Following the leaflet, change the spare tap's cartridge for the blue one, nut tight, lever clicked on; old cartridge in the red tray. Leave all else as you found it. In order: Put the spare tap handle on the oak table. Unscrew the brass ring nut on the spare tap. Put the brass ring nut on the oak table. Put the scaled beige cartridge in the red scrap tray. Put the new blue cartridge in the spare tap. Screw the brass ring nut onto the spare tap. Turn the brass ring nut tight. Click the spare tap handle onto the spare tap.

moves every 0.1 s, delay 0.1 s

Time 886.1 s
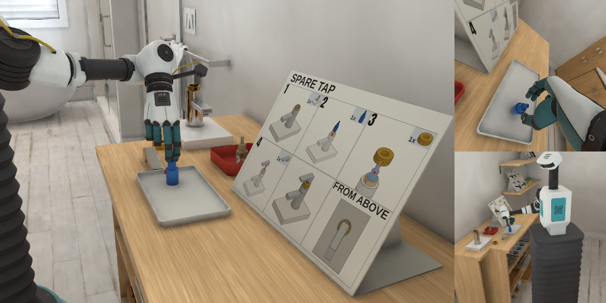C520 R467591495499600500521500402034t515522624i524571625m506572625r490540566l479539560e392535478

R499510500t500504500i499497500m500498500r500500499l500500499
Rt500499500i500500501m500499500r500500501l501500500
R499498501t500499500i500501500
Rt500504500i500494500m500496500
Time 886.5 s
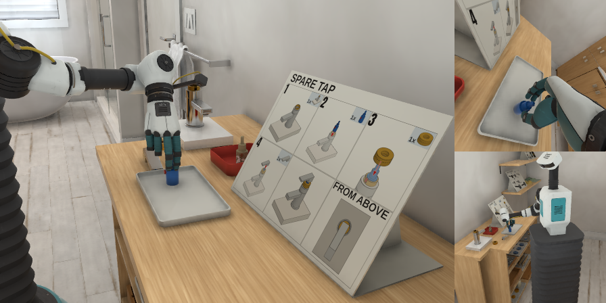C520 R468595495499600500521500402029t515525624i523569625m506570625r490540566l478539559e391539481

Rt500504500
Rt500504500m500496500
Rt500504500i500494499m500496500
Ri500494499m500496500r500500499
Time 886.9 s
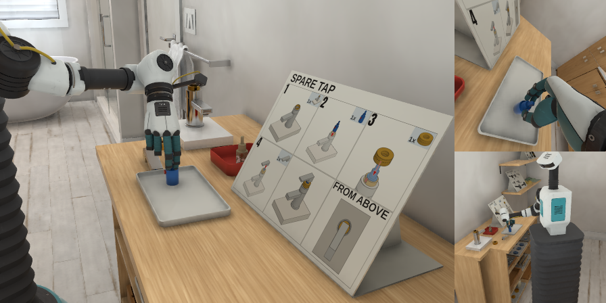C520 R467595495500600500521500402022t515528624i523563626m506566625r490540567l479539559e391539481

Rt500503500i500495500m500496500
Rt500499500i500501500m500496500
Rm500496500
Rm500496501
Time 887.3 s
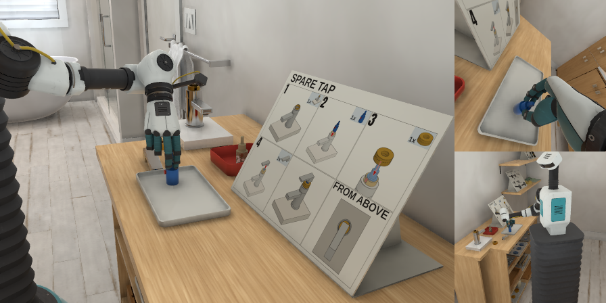C520 R467595495500600500521500402016t515530625i524560626m506562625r490540566l479539559e391539481

Rt500503500i500498500m501500500
Rt501509498i499495499m500498499r500500499l500500499
Rt501513497i499494499m500497498r500500497l500500497
Rt501511497i499494498
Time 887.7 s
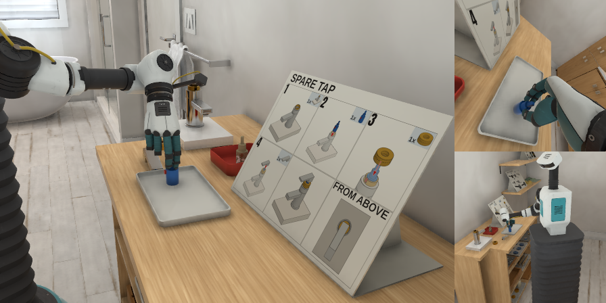C520 R467595495500600500521500402014t515530624i524560625m506559625r490540566l479539559e391539481

Ri499493498m500495498r500500497l501500497
Rt501510497i499492498r500500497
Rt501511497l500501498
Rr500500497l500500498
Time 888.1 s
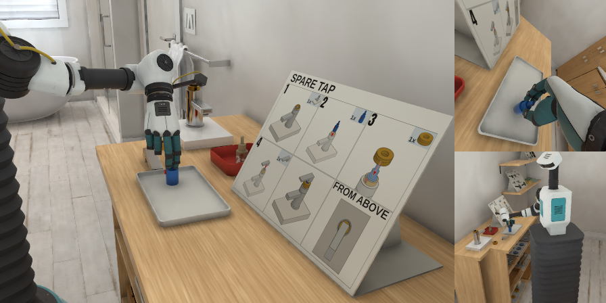C520 R467595495500600500521500402012t515532624i524560626m506558625r490540562l479539555e391539481

Rt502512497l500500498
R499496500r500501497l500501498
R499493500t502513496m499495498l500501498
R500483500i498492497
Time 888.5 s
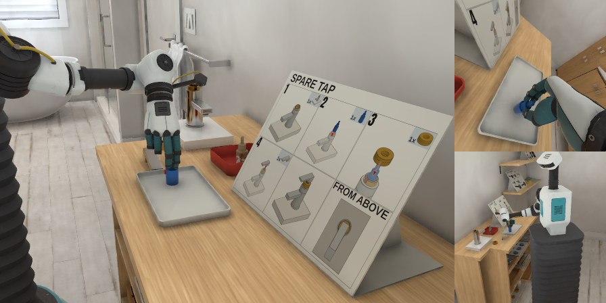C520 R467595495500600500521500402012t515532624i524560626m507558625r490540559l479540553e391538481

R500471501t502513496r500501499l500501499
R500462508500496500500t502514496i498491497
R500460521500489500500t502515495m500495497r499501499
R501465534500482500500r499501499
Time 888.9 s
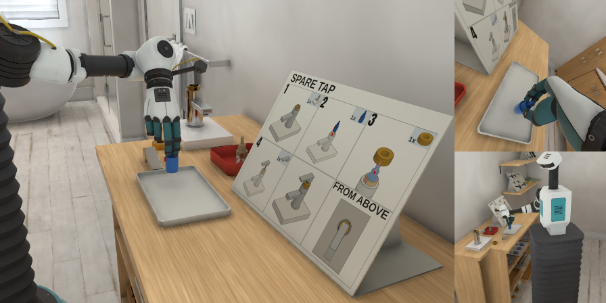C520 R468586496500600500523500403012t515532624i523560626m506558625r490541557l478542551e394530476

R502473544500478500500i499490497m500495498
R503480548500475500500
R504482551500474500500
R504482550500474500500
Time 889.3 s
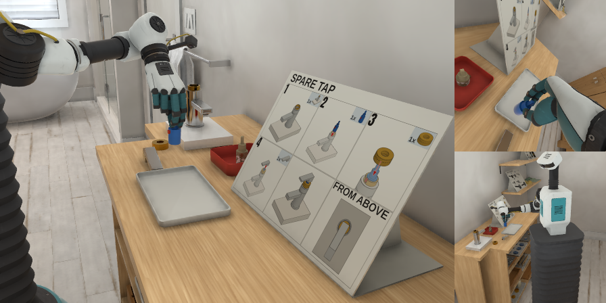C520 R468575509500600500545500411011t515533624i524560626m506558625r490542556l478542551e395534480

R504482551500474500500
R503481550500473500500
R503482550500474500500
R503481550500473500500
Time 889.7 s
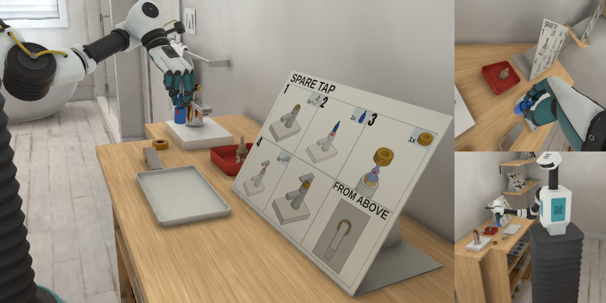C520 R471567531500600500577500437011t515533624i524560626m506558625r490542556l478542551e394544496

R503482549501474499500t503514496i497489496r500501499
R503481549501474499500
R502482549500474500500
R503481550500474500500
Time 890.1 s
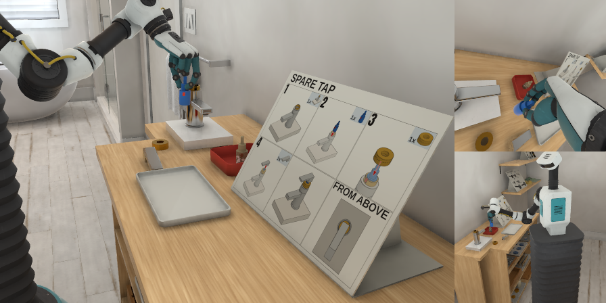C520 R472560551500600500595500469011t515532624i524560626m506558625r490543556l478542551e394549512

R503481549500474500500
R502482549501475499500
R502486548501478499500
R502491546501483500500
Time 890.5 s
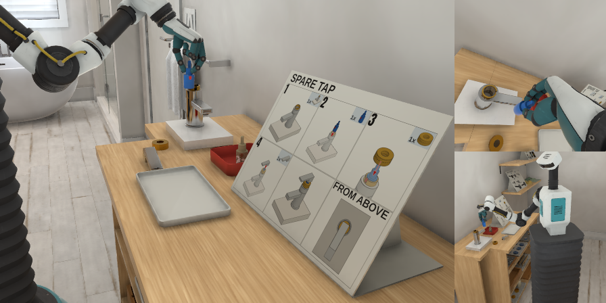C520 R474554569499600500600501500012t515532624i523560626m506558625r490543556l478542551e396548528

R502497540500491500500
R501502533
R500504525
R499502516
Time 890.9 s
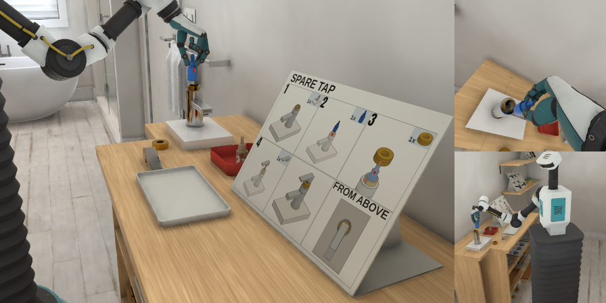C520 R475552586499600500598501520012t515532624i523560626m506558625r490543556l478542551e395544544

hold
Rm500496499
hold
hold
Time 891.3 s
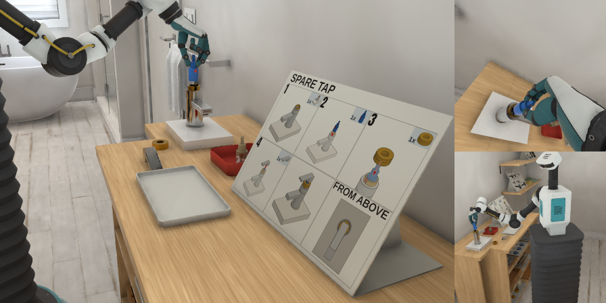C520 R475554592500600500598500520012t515532624i523560626m506558625r490543556l478542551e394544548

hold
hold
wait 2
R499499500500501500500
R499502500500504500500
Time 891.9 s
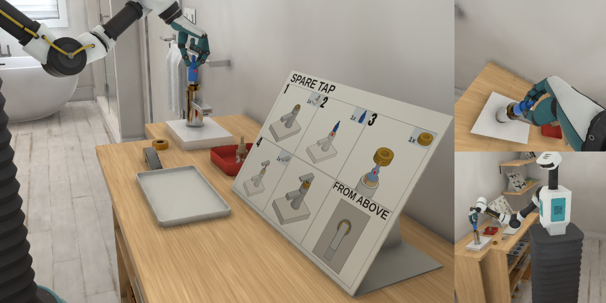C520 R475554592500600500598500520012t515532624i523560626m506558625r490543556l478542551e394544548

R499503501500507499500
R499504501500507499500
R499504500
R498504500
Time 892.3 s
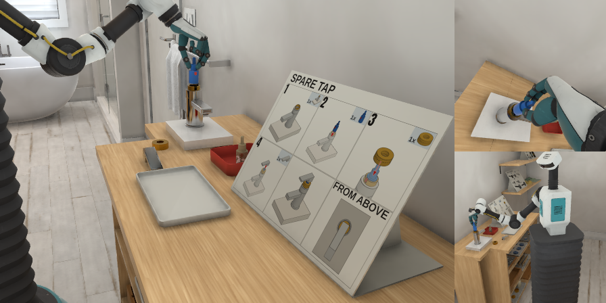C520 R476556592500600500599500512012t515532624i523560626m506558625r490543556l478542551e392544549

R498504499
R498504500
R499505500
R498504500
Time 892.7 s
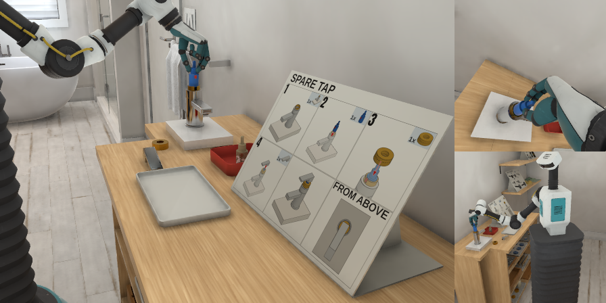C520 R476558592500600500599500512012t515532624i523560626m506558625r490543556l478542551e392545549

R498504500
R498503500
R498504500
R498504500
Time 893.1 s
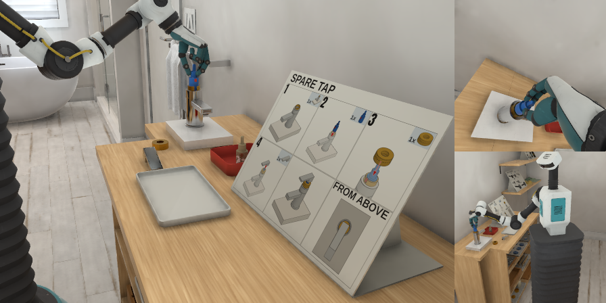C520 R476560592500600500599500512012t515532624i523560626m506558625r490543556l478542551e391546548

R498504500
R498504499
R498505499
R498505500
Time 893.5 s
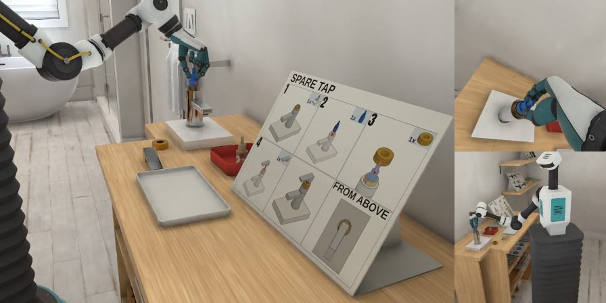C520 R475563592500600500599500512012t515532624i523560626m506558625r490543556l478542551e390547547

R498504500
R498504500t501514495i498488495m500497498
R498504500
R498504500
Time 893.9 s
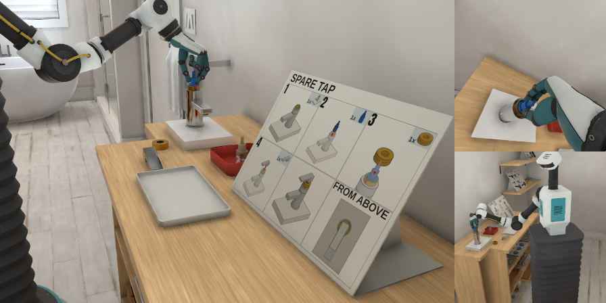C520 R475566592500600500599500512012t514532624i523559625m506558625r490543556l478542551e389548547

R498503499
Rt504515496m500497499
hold
R499498500
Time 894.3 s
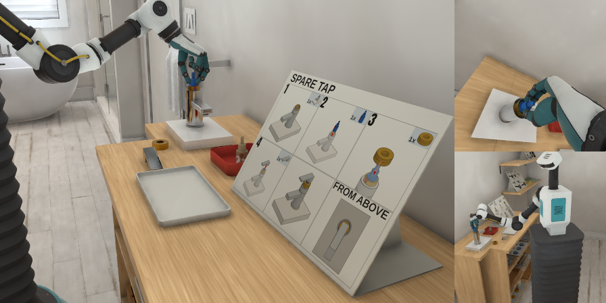C520 R475566592501600500599499512011t514532624i523559625m506558624r490543556l478542551e389548546

hold
hold
hold
R498499500
hold
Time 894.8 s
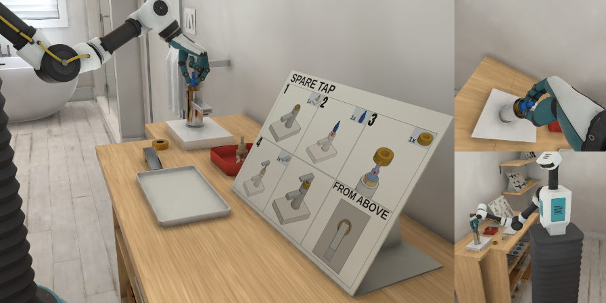C520 R475566592500600500599500512012t514532624i523559625m506558625r490543556l478542551e389548547

Rt502509498i499493498m500499500
Rt500502500i500499500
Rt500498500i500502500m500502500
Rt500496500i500504500m500504500
Rt500493500i500507500m500509500r500499501l500499501
Rt501495500i500508500m500509500r500499502l500500503
Rt501498500i500505500r500498506l500499504
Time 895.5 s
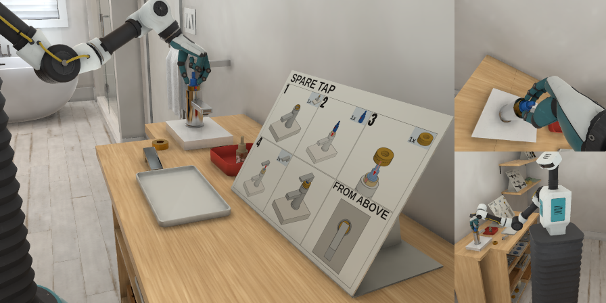C520 R475567592500600500599500512024t514526624i524565625m506564625r490542556l478541552e389548547

Rr500499504l501497504
R498493500t500492500i500508500m500509500l501498505
R498482500i500508500r500500502
R497471497500497500500t500492500i500507500m500507500
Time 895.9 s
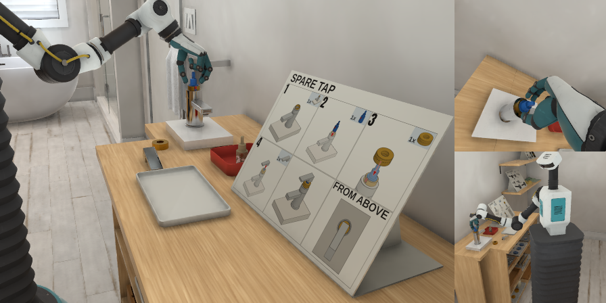C520 R475566592500600500599500512037t515521624i524573625m506573625r490541561l478539557e389548547

R492466490500489500500t500487500i500513500m500512500r500500502l500500502
R487471483500481500500r500500502
R483482477500474500500r500500502
R481494475500470501500r500500502
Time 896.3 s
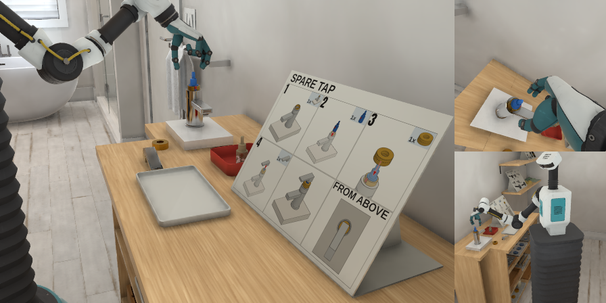C520 R472554588501600500596499529063t514508625i524586626m506586625r490541564l478539560e393547542

R480501475500469501500
R481505478500469500500
R483508481500469500500
R485512484500469501500
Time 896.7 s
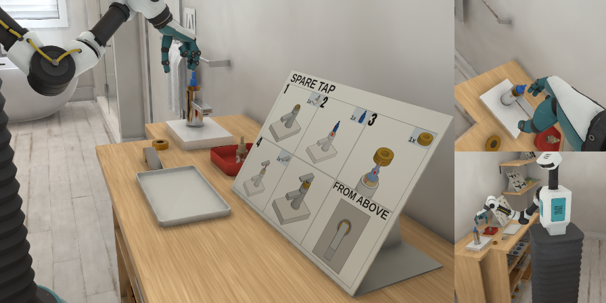C520 R465555578501600499575500566066t515506624i524587625m506587625r490541565l478539560e396547517

R487516485501469501500
R489519487501470501500
R490521488501470501500
R490521489501469501500
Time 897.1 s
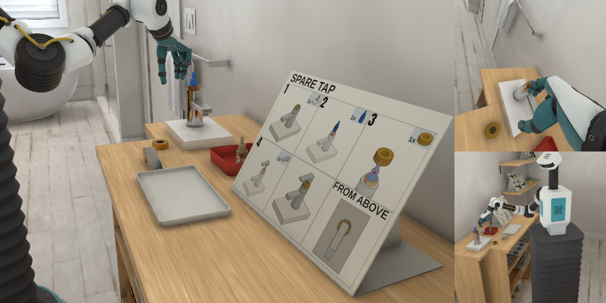C520 R460563572500600499541500591066t515506624i524587625m506587625r490541565l478539560e399539496

R491521489500469500500
R491521489500470500500
R491521489500470500500
R490521488500470501500
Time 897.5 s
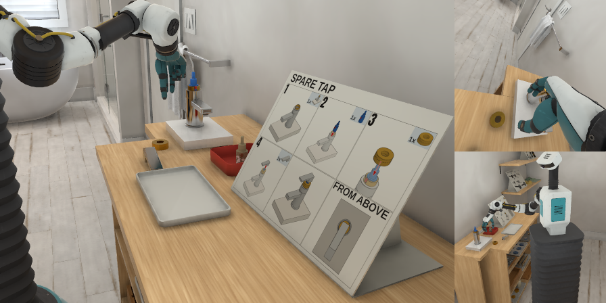C520 R457572567500600500499500600066t515506624i524587625m506587625r490541565l478539560e400535491

R490520488500470500500
R491523489500470500500
R491529490500471500500
R492533492500477500500
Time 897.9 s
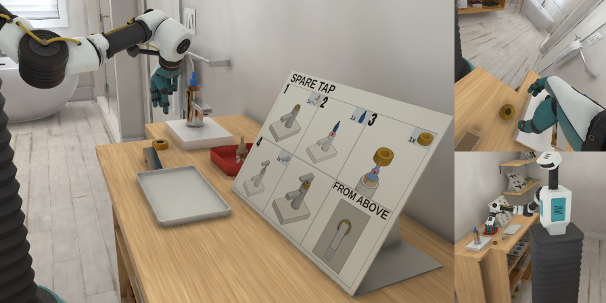C520 R454580563500600500463500593066t515506624i524587625m506587625r490541565l478539560e401537496

R494532495500487500500
R497525498
R499513500
R499503500
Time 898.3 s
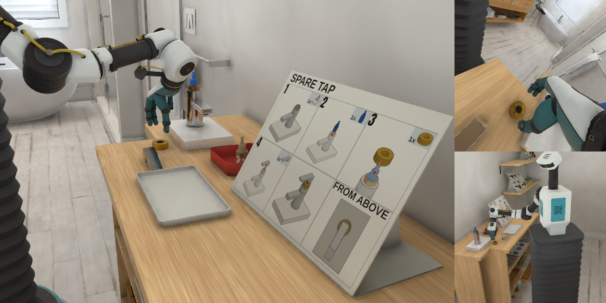C520 R452593561500600500444500583066t515506624i524587625m506587625r490541565l478539560e399542504

hold
hold
hold
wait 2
R499511500t500505500i500495500m500495500
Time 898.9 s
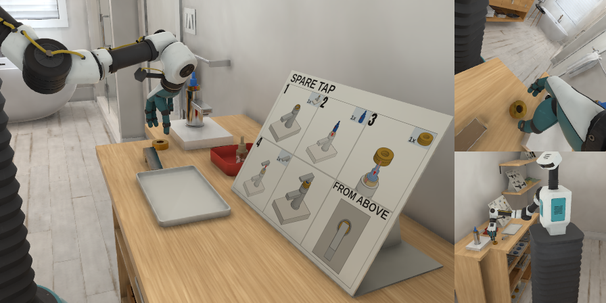C520 R452594561500600500444500583066t515506624i524587625m506587625r490541565l478539560e399542505

R498522500
R497524501t500505500
R499517500t501507500i500497500m500497500l501500499
R499514501t501500500i500499500m501500500l501500500
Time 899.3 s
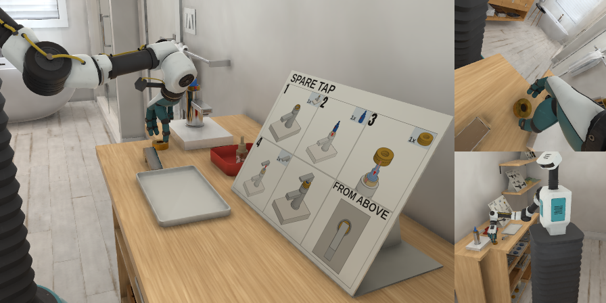C520 R452601561500600500444500583057t515511624i524583625m506582625r490541565l478539560e398544508

R499512500t500499500
R498508500m500501500
hold
hold
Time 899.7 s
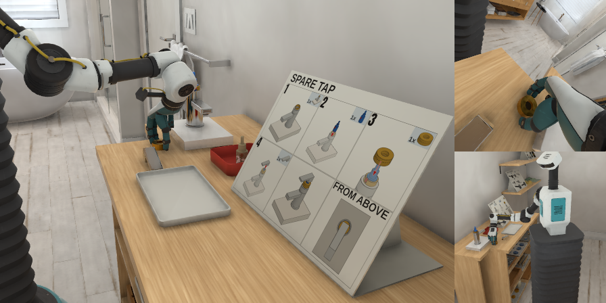C520 R452607561500600500444500583055t515512624i524582625m507582625r490541566l479539560e397545510

Rt500506500i500494500m500494500
Rt500503500i500498500m500499500
Rt501514498i499494499m500494499r500500499l500500498
Rt502526494i499488498m500489497r500500497l500500497
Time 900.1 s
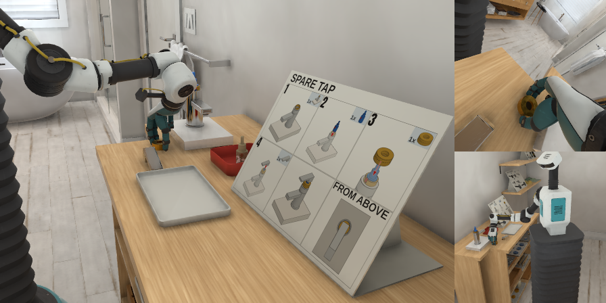C520 R452607561500600500444500583049t515515625i524578625m506579625r490541566l479539560e397546510

Rt503533491i499483497m500484496l501500497
Rr500500497l501501497
Rt502531491i498482497m499483496r500500497
Rt502532490l500500498
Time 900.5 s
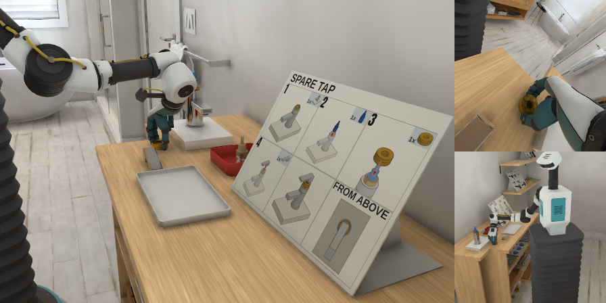C520 R452607561500600500444500583040t516521624i524575625m507576624r490541562l479539556e397546510

Rt502532490r500500497l500500498
Rt502530491i499485497m500486496l500500498
Rt502527492i499486497m500487496r500501497l500501498
Rt502525493i499487497m500488497l500501498
Rt502524494i499488498
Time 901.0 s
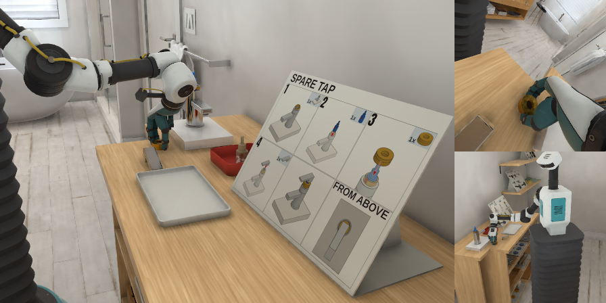C520 R452607561500600500444500583040t515520624i524575625m506576625r490541558l479540553e397546510

Rt502522494m500489497r500501499l500501499
R499494500t502522495i498489498l500501499
R499489500t502521495r499501499
R499477500m500490497r499501499
R498465500
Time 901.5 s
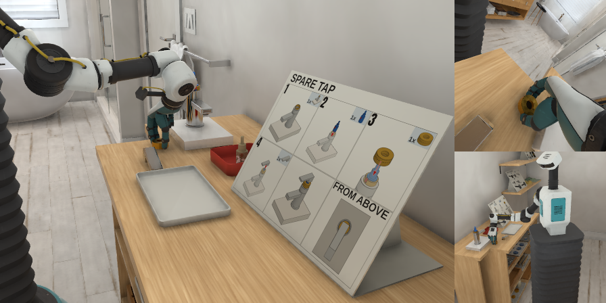C520 R452605561500600500444500583041t516520624i523575626m506576625r490542556l478542551e397545509

R499452501t501522494m500489497
R500445502500501500500t501524494i499488497
R503443506500502501500
R508444512500504501500t502525493i499487497m500488496
